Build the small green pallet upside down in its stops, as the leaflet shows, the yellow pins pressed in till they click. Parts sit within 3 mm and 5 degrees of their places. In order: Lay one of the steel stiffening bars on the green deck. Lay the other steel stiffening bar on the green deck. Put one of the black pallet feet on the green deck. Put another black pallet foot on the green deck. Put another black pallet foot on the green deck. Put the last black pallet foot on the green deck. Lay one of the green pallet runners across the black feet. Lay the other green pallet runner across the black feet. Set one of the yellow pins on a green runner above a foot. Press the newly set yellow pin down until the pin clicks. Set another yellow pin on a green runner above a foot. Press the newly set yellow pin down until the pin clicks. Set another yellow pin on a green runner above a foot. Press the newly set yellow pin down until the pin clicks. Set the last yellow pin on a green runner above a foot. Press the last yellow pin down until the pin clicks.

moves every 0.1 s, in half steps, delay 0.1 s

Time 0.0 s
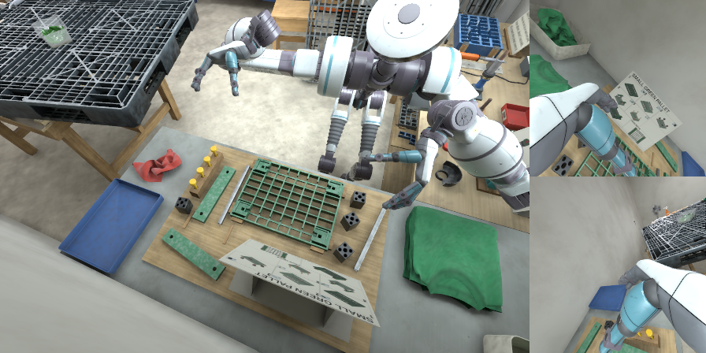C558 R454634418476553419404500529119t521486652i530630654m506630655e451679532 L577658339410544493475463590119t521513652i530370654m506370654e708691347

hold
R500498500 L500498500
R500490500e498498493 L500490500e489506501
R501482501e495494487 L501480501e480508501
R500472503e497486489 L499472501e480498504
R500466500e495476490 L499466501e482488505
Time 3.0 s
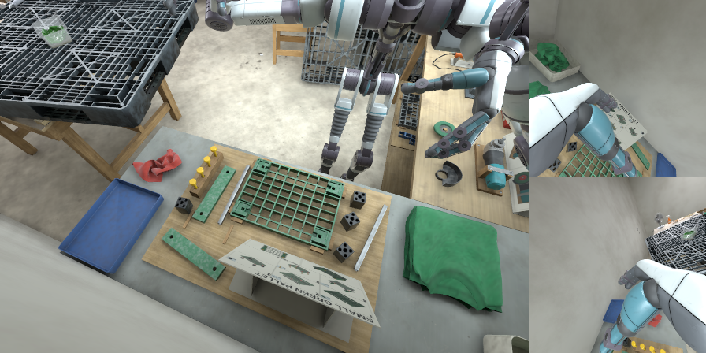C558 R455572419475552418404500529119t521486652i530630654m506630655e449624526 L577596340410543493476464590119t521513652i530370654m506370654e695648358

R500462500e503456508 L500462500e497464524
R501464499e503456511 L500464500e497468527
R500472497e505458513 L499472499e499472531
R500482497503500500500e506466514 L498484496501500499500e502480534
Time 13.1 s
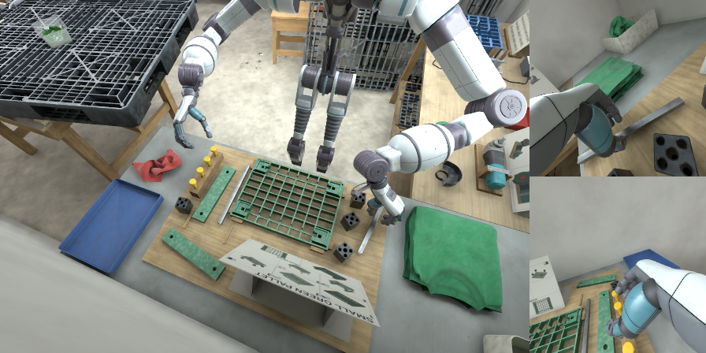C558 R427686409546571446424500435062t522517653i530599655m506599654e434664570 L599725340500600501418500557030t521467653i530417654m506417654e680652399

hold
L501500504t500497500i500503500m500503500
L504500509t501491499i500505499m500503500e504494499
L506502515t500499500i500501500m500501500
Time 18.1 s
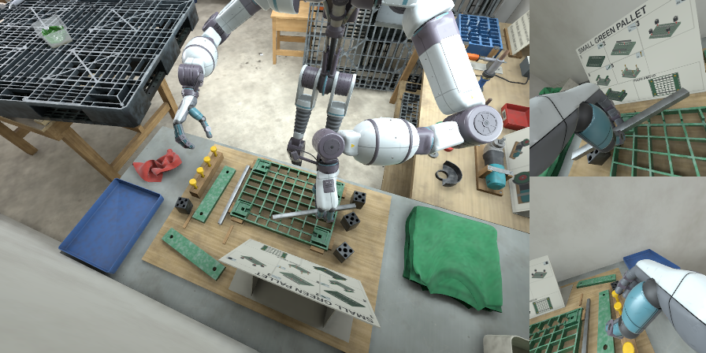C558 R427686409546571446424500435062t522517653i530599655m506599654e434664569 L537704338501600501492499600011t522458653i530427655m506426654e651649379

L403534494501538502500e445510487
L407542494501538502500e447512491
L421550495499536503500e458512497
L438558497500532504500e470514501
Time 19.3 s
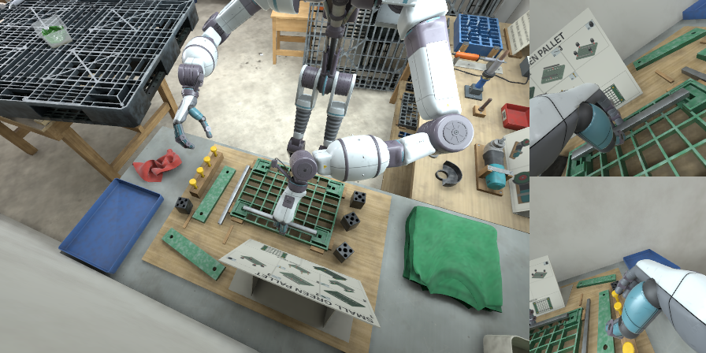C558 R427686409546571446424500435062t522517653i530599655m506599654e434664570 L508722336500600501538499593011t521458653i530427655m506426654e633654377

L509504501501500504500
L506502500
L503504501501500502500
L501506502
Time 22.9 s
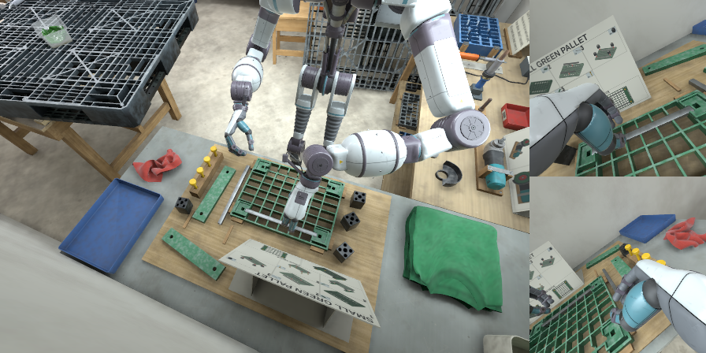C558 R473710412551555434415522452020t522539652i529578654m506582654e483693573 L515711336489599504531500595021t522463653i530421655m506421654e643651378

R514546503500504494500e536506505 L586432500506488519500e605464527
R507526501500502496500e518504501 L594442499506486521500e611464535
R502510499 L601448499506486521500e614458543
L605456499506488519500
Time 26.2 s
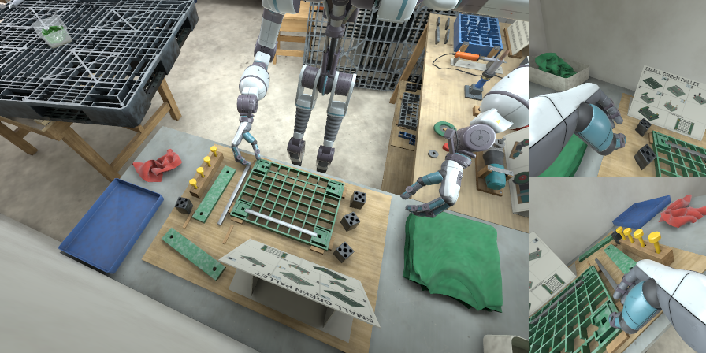C558 R476726411551552432414525455029t521532653i530583655m506581653e493695573 L609686336430571493490499599021t522463653i530422655m505421654e721591428

R488502470
R487500467m500502501
R485500463m500502501
R486500460
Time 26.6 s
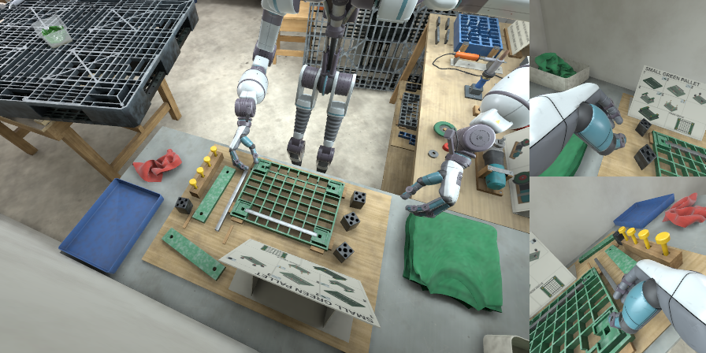C558 R473726405551552432414525455031t522532653i530583655m506583654e491698567 L609686335430571493489499599021t522463653i530422655m505421654e721591428

R486500460e481512462
R486500460
R484500461
R484502461
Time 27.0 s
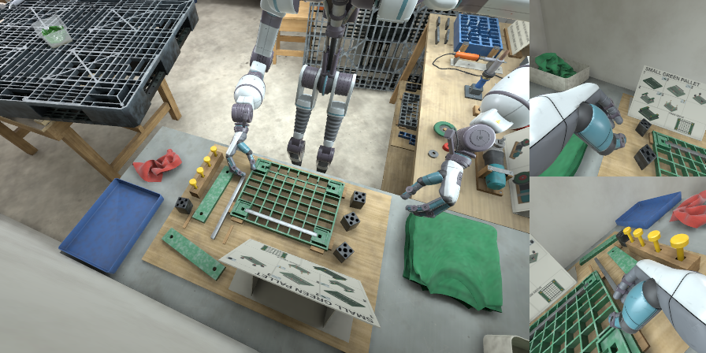C558 R470726396551552432414525455031t522532653i530583655m506584655e487701557 L609686335430571493489499599021t522463653i530422655m505421654e721591428

R486500465m499500500
R489500468 L500500500
R490500474
R492494480m500501500
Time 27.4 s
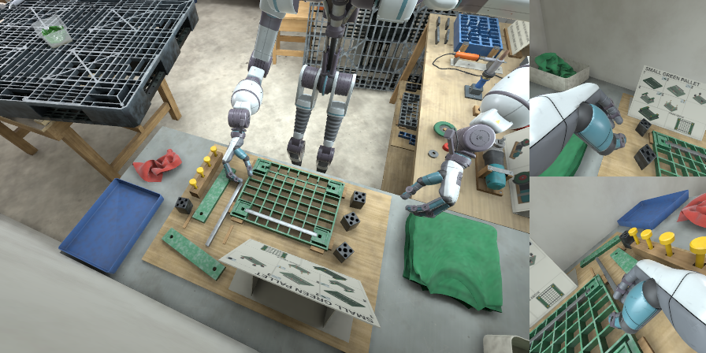C558 R467726388551552432414525455030t521532653i530583655m505583654e485703549 L609686336430571493489499599021t522463653i530422655m505421654e721591428

R496484489m501501500
R499474496
R500472500
R501476502
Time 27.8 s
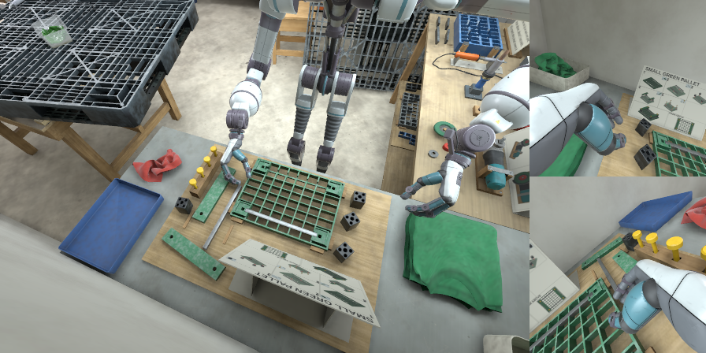C558 R466723386551552432414525455031t521532653i530583655m506584654e484704548 L609686335430571493489499599021t522463653i530422655m505421654e721591428

Rm500499500
hold
R500500500
hold
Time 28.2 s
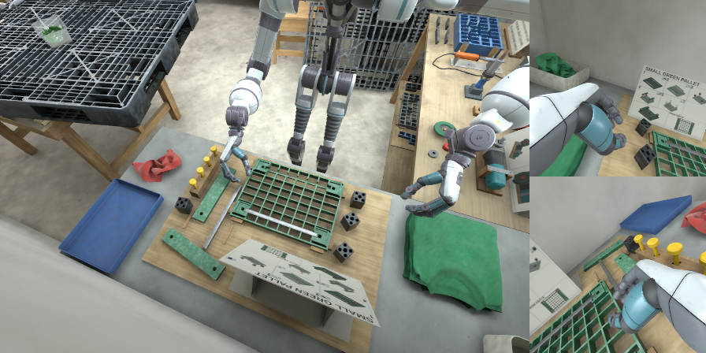C558 R466720386551552432414525455030t521532653i530583655m506583654e484704548 L609686335430571493489499599021t522463653i530422655m505421654e721591428

R500498500t500499500i500502500m500502500 L498500501t500502501i500497500m500498500
R498488501499498503500t500495500i500506500m500506500 L489500500499504498500t500505501i500495500m500495500
R496474501500496504500t500492500i500509500m500509500 L474502500500508496500t500504500
R489452504502496506500t500489500i500510500m500510500e463490500 L454504499500516494500
R483436507503494507500t500489500i500511500m500511500 L435506500501522493500
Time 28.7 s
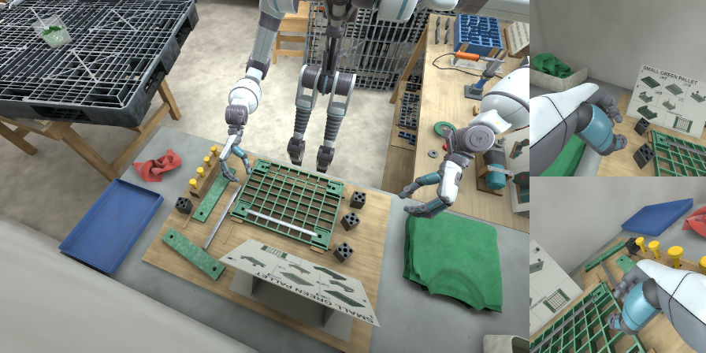C558 R466716387551553433415523453044t521526653i530590655m506590654e480702548 L606687336431572496494500600030t521467653i530417655m505417654e720595426

R474428510502492510500 L425506500501526491500
R467424515503490512500 L418506500498528490500
R459422521503490512500 L412506501497530488500
R445422530503490514500 L404506502497534488500e455562442
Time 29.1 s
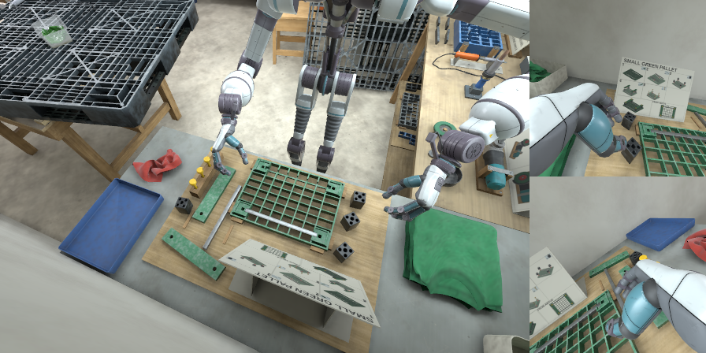C558 R461703389550558436415518450061t521518653i530599655m506599654e470699548 L592688336435576507510499599030t521467653i530417655m505416654e716605421

R433428537503488514500 L396508503497536486500e448558435
R422436542501488514500 L393508502495536487500
R416450544501488514500 L394510504495538487500
R413468547501488514500 L396510503493538488500
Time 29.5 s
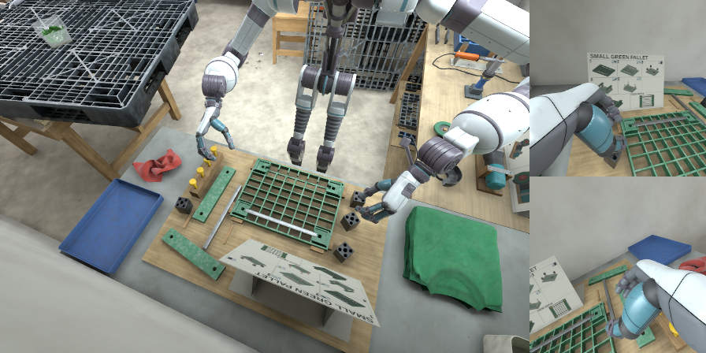C558 R447688397549565441418510443062t521517653i530599655m506600654e451687554 L570690337446582520535500594030t521467653i530417655m505416654e705618407

R419484545501490514500 L394510504493536488500
R436502539500492511500e461438548 L394512504491536488500
R455510527499494509500e475456536 L394512504491536488500
R474514515500496504500e491478521 L396512503490536491500e406528436
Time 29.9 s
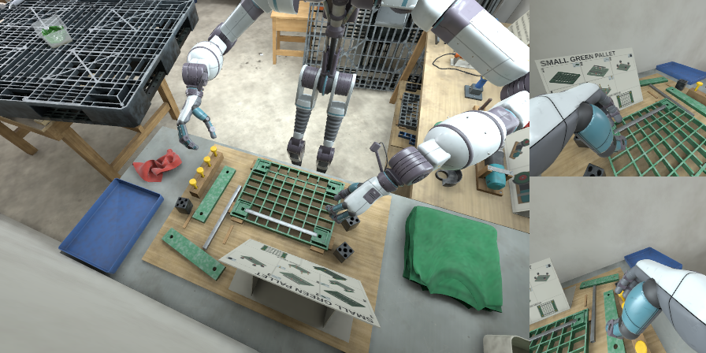C558 R430684407546570446423502437062t521517653i530599655m506600654e437670566 L546693338463588530562500578030t521467653i530417655m505416654e683631389

R488510507499498503500 L396512503490536491500
L396514503490536491500
L395516505488536492500
L395516506486534493500
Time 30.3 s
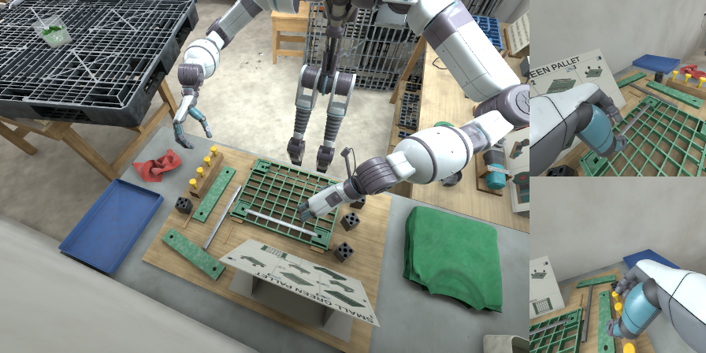C558 R427686408545571446423500436062t521517653i530599655m506600654e437669568 L524696339478592532581499558030t521467653i530417655m505416654e661637377

L395516507487534494500e389512460
L395520507487536494500e386508464
L397518507487536494500e385508471
L397520507488536496500e383510478
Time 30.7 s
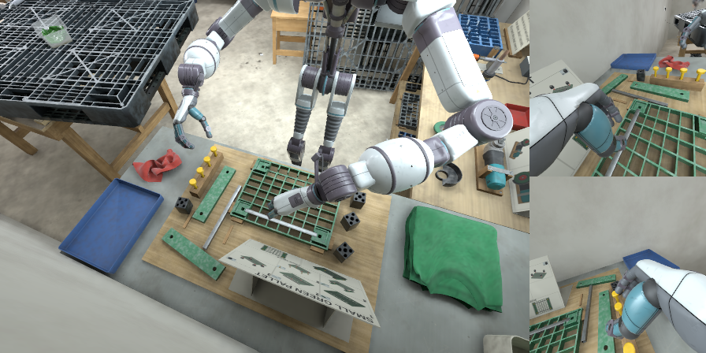C558 R427686408545571446423500436062t521517653i530599655m506600654e437669568 L501700341490596527594500535030t521467653i530417655m505416654e636639369

L399520506486536497500e383510487
L399524506485534500500e383508493
L400526508485534500500
L400530508485536500500
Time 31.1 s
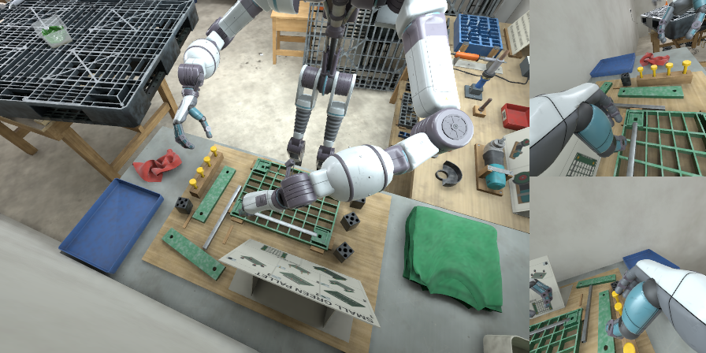C558 R427685408545571446423500436062t521517653i530599655m506600654e437669568 L483705341497598521599500512030t521467653i530417655m505416654e617641367

L402534509486536501500
L404538508486536501500
L412544507486536501500
L420550504484534504500
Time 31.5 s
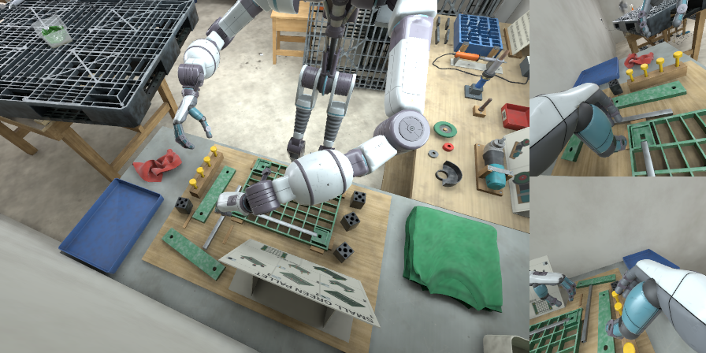C558 R427686408545571446423500436062t521517653i530599655m506600654e437669568 L459713343502599510598500481030t521467653i530417655m505416654e583644372

L435554504487530505500e400504536
L452548504489524504500
L470536501491518504500
L487522501494510502500
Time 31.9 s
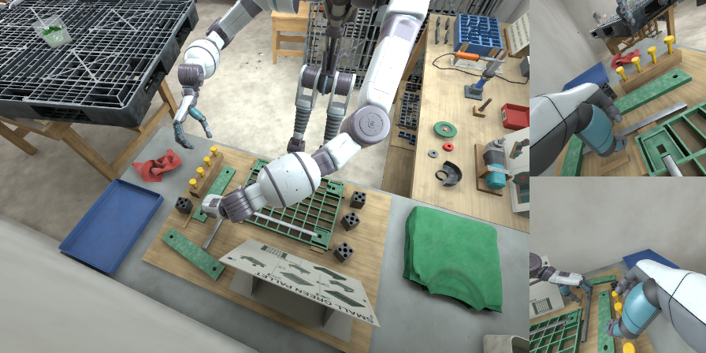C558 R427686408545571446423500436062t521517653i530599655m506600654e437669568 L447724344500600502592501461030t521467653i530417655m505416654e565645380

L497510499
L499502498
hold
hold
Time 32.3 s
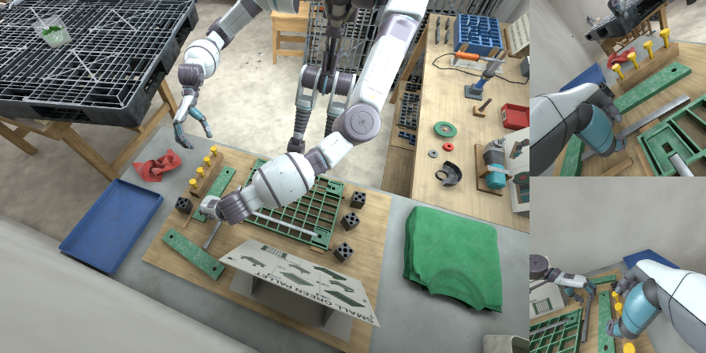C558 R427685408545571446423500436062t521517653i530599655m506600654e437669568 L446726343500600500591501459030t521467653i530417655m505416654e563645381

hold
L500506500
L503514501
L503524501499500498500
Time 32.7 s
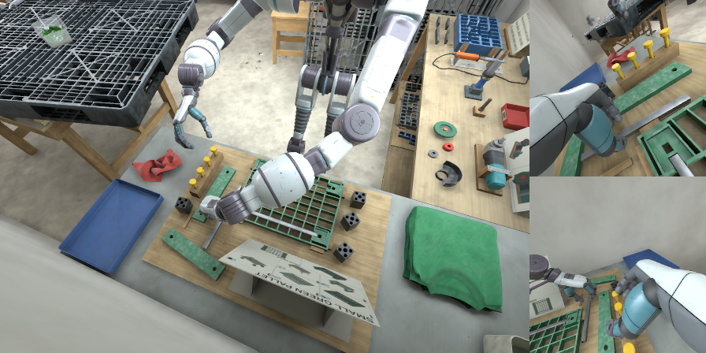C558 R427686408545571446423500436062t521517653i530599655m506600654e437669568 L446726343500600500591500459030t521467653i530417655m505416654e563645381

L502530499
L500526500
L500518500
L498506501
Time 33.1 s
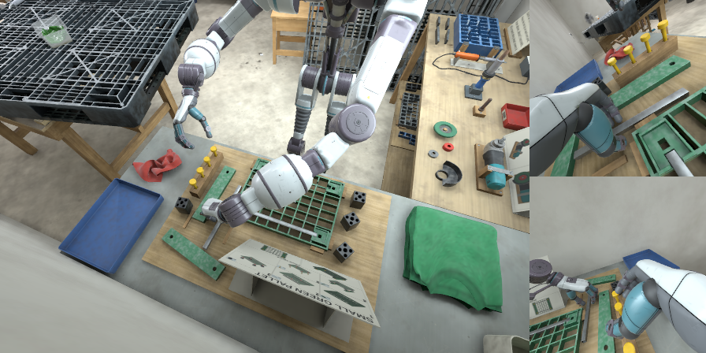C558 R427686408545571446423500436062t521517653i530599655m506600654e437669568 L446732344500600500591500459030t521467653i530417655m505416654e561647383

hold
hold
hold
Lt500497500i500503500m500504500
Lt500495500i500504500m500505500
